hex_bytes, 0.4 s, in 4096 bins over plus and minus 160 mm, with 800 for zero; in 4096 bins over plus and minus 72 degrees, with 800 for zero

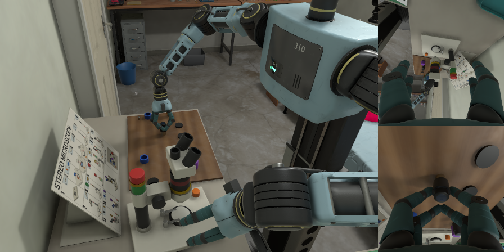R -103 748 1017, 8 97 -25, 96 -1 27, 24, tips 19 -20 130, 19 20 131, -19 5 126, -19 -4 126. L 63 464 338, -25 84 49, -89 0 -46, 112, tips 19 66 131, 19 -66 131, -19 -66 131, -19 66 131. Base. Camera 811, 1 59 81, 100 -1 0

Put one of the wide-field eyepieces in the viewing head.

7037F35C881281479AEBE8008008008008008008008008008008008007FB803803800800800000800800800800800800800800800800800800800800800
